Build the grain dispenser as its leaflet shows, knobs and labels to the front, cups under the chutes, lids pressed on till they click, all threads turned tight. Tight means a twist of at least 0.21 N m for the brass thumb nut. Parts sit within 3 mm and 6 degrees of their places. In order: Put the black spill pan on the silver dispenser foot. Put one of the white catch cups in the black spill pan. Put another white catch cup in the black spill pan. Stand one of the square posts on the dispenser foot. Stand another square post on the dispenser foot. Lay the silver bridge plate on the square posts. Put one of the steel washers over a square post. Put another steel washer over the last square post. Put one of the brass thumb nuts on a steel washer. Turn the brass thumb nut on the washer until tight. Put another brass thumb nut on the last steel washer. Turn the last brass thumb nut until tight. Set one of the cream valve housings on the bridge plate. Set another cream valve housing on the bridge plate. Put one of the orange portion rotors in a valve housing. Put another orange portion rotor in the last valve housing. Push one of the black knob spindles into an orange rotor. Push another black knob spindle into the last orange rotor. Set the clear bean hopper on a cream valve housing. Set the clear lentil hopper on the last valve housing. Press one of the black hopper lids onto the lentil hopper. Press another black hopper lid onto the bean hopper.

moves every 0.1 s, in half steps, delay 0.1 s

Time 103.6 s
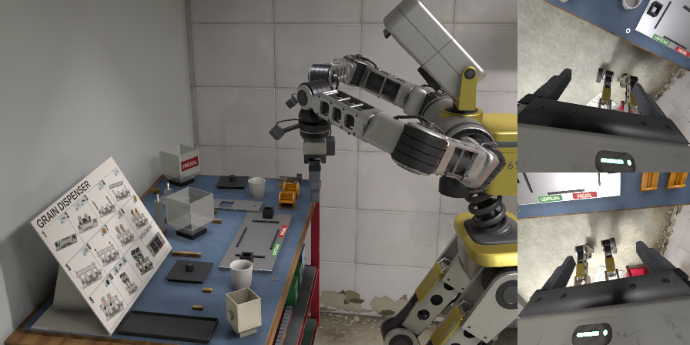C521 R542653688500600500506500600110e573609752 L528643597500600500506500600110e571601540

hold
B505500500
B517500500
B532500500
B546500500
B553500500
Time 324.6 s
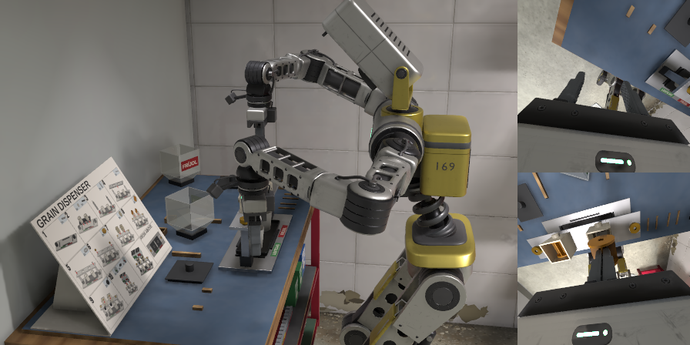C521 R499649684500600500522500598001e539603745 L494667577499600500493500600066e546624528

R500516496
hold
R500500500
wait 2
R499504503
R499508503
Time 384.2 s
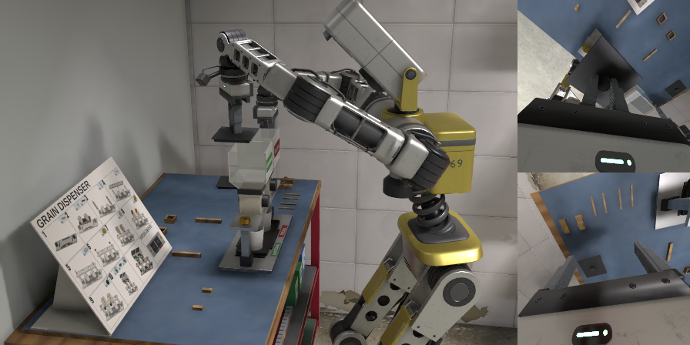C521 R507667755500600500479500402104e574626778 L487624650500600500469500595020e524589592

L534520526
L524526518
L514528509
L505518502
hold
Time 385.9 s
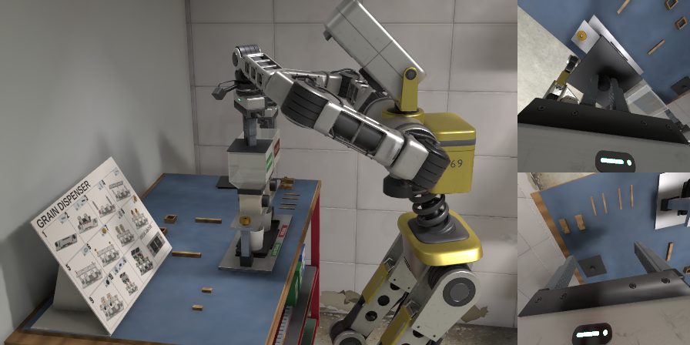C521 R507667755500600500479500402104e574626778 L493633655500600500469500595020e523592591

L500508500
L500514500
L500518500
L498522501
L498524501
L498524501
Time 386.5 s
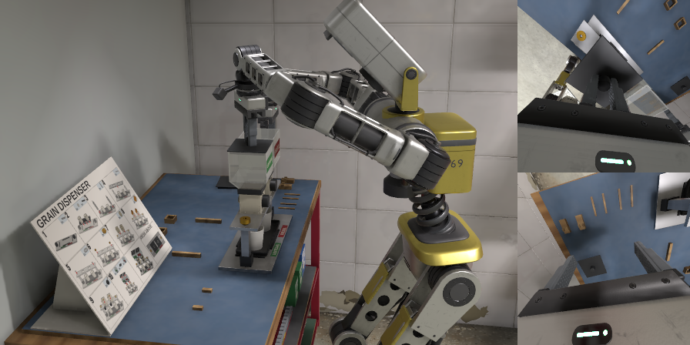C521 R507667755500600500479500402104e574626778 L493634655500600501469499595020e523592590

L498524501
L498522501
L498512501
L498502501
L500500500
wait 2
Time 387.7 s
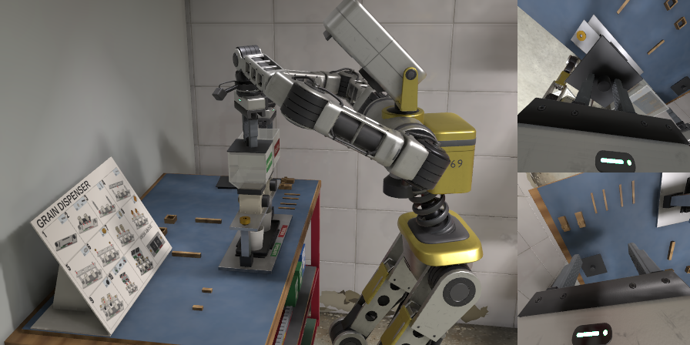C521 R504670758500600500480500402059e572625777 L493634655500600500469499595034e523592590

R435556555500496500500 L500486500
R429560562500496500500e442478484 L501472497
R431558561501496502500e436478480 L502462493
R437550554501494502500e440494478 L503460486
R450542543 L508476471
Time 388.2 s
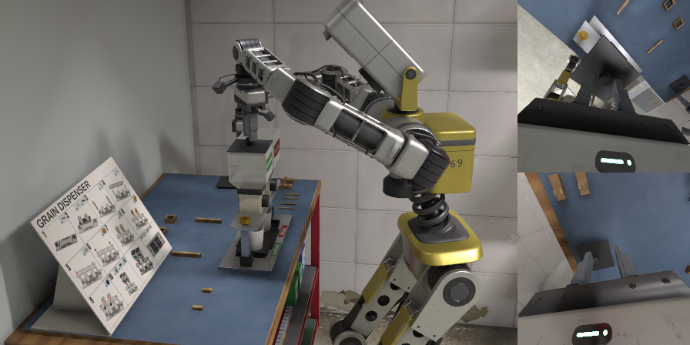C521 R488683772501600499483500401040e559621774 L493628654500600501469499595034e524590591

R459538533501498502500 L511496455
R466538528503498501500 L515516432
R473540523503498501500 L521530415e515510411
R481538516501498502500 L525540403499498498500e521516400
R490532508 L526544396e528526395
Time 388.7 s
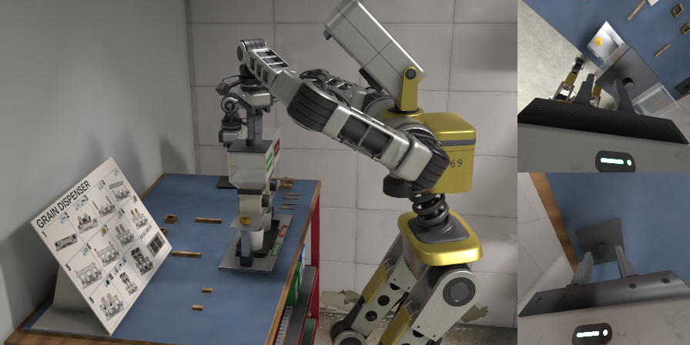C521 R477696782501600500486500401040e545624768 L497630637499600501469499595034e527591569

R497518503 L525548392e535534396
L524550390e543538400
R500500500 L525548392
L527548393
L527548391498498501500
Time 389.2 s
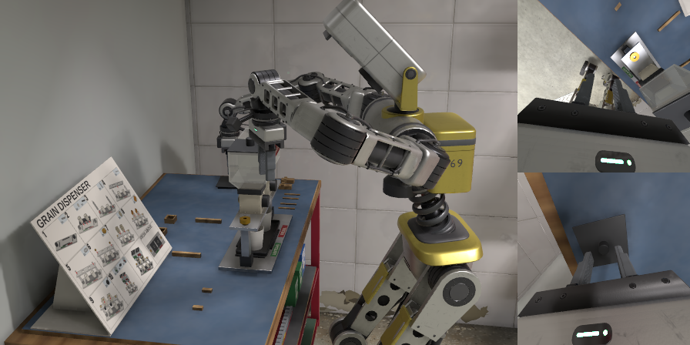C521 R476699782500600500486500401040e544625767 L504643607500600501469499595034e540602542

L525548392
L525548392e578544436
L525548392e583544444
L525546392e586546452
L525546394
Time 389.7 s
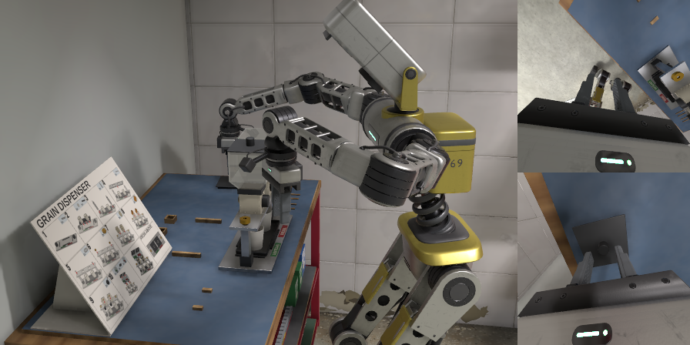C521 R476699782500600500486500401040e544625767 L510656577499600500468499595034e562615524

L524544401
L522538412
L515528434
L509518458
L503508480
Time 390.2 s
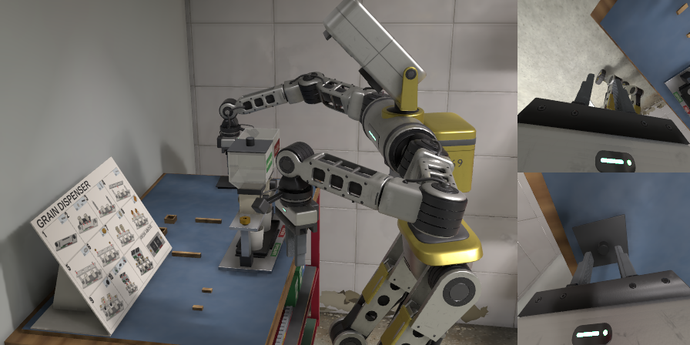C521 R476699782500600500486500401040e544625767 L515666555499600500468499595034e577623519

L500502496499498498500
hold
hold
R498514501 L500500500
R498530501
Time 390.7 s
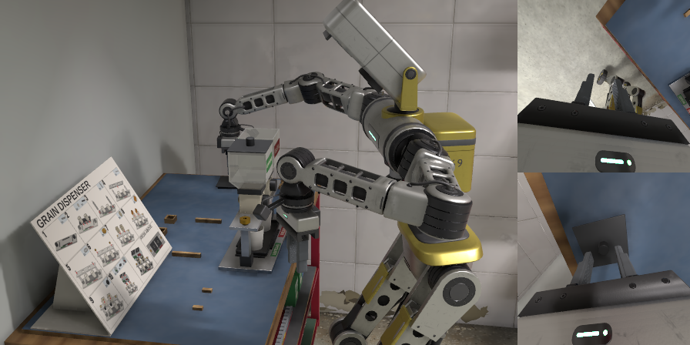C521 R476699782500600500486500401040e544625767 L516667552500600500467500594034e578624519

R498538501
R500534500
R500520500
hold
R500500500
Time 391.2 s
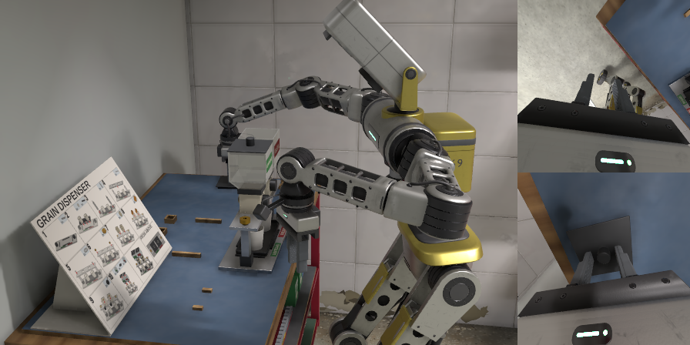C521 R476707783500600500486500401040e542628766 L516667552500600500467500594034e578624519

R500500500500500500460
hold
hold
hold
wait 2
R501484497
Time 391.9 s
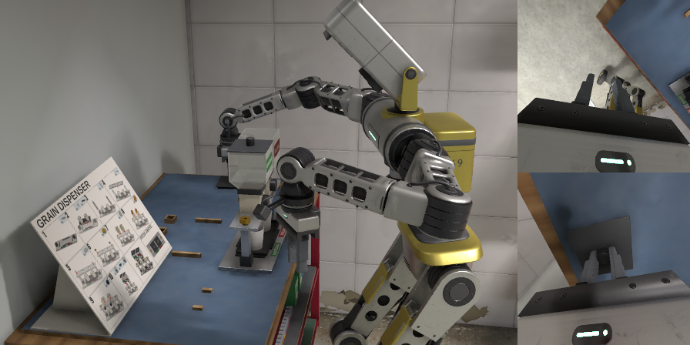C521 R476707783500600500486500401020e542628766 L516667552500600500467500594034e578624519

R502466493
R504450481
R507440469
R511438457500502500500
R514438447
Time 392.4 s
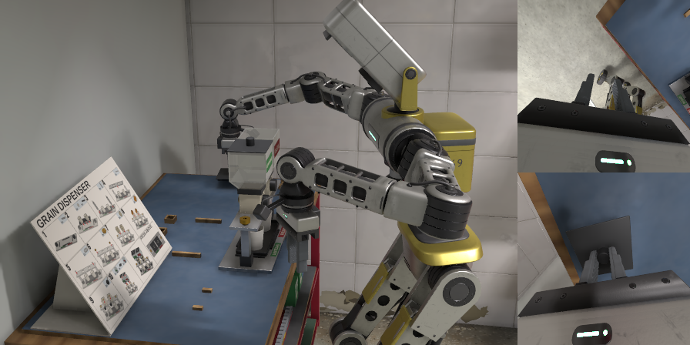C521 R477695777500600500486500401020e548623769 L516667552500600500467500594034e578624519

R517430433
R519420422499502498500
R521414417e514474503
R521414415499502498500e506470498
R521414415e500468494
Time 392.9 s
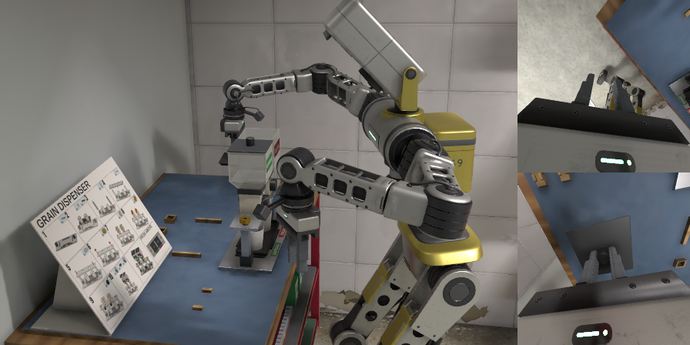C521 R482674757500600501484501401020e553616771 L516667552500600500467500594034e578624519

R521414415497502499500
R521412415
R521412415499502498500
R522412412
R523414414500502500500
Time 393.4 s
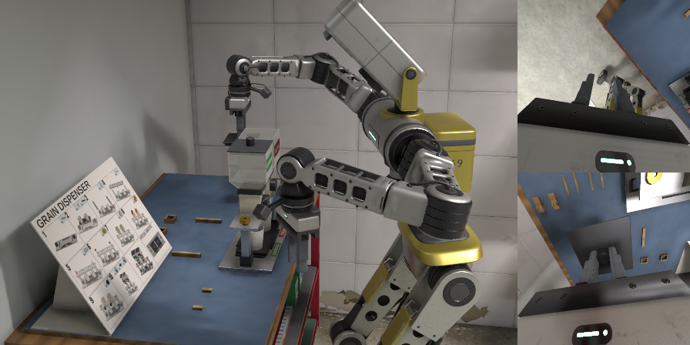C521 R487652737500600500482500402020e551609768 L516667553500600500467500594034e578624519

R521418415
R520424413497502499500e477448462
R522434408e476446456
R525444403500502500500e475450452
R523462405500502500500e475458452
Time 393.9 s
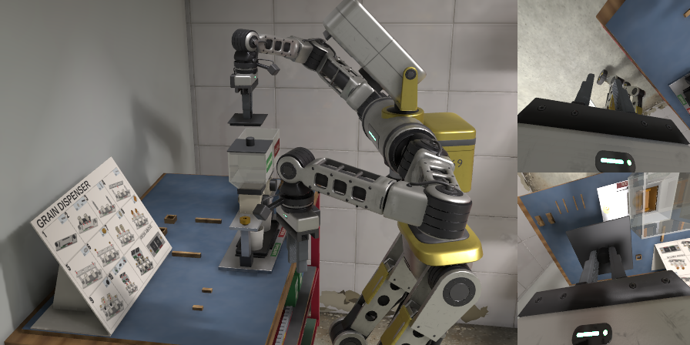C521 R493629710500600500481500402020e543593756 L516667552500600500467500594034e578624519

R522478412499502498500
R518490429
R513498444498502501500
R512506453
R512512459
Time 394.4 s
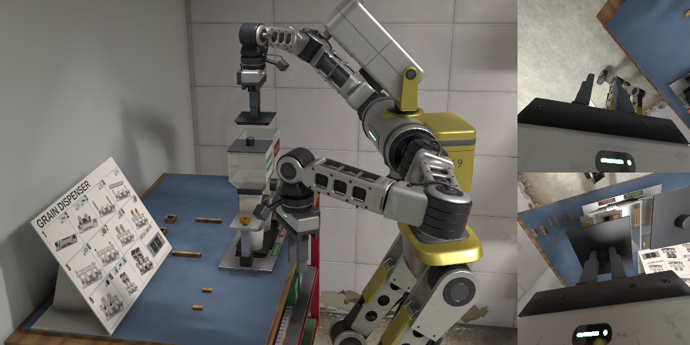C521 R497625691500600500479500402020e538588747 L516667552500600500467500594034e578624519

R507520469
R504526481
R502518493
hold
hold
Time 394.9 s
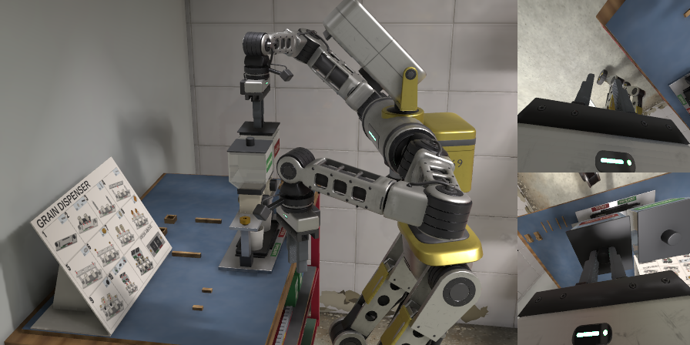C521 R499630683500600500479500402020e535588745 L516667552500600500467500594034e578624519

R500500500
R500504500
R501506502
R501508502500502500500
R500508500
R500508500
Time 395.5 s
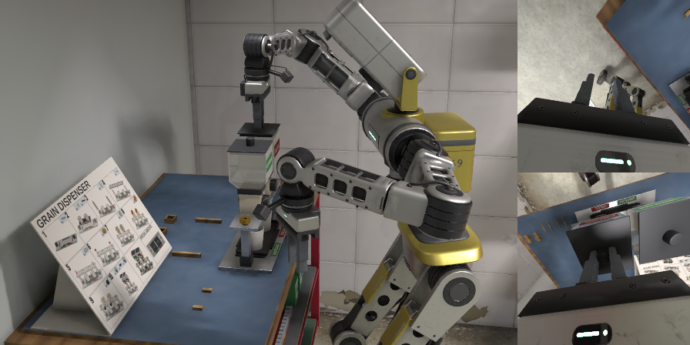C521 R499631684500600500478500402020e535588745 L516667552500600500467500594034e578624519

R500510500
R500510500
R500508500
hold
hold
